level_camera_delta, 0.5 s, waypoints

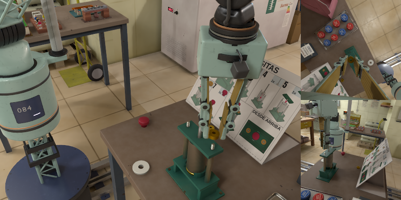R 153 441 507, -1 100 1, -99 -1 10, 27. Camera 703, 0 58 82, 100 1 0

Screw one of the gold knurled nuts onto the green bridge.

R502517498499498499493
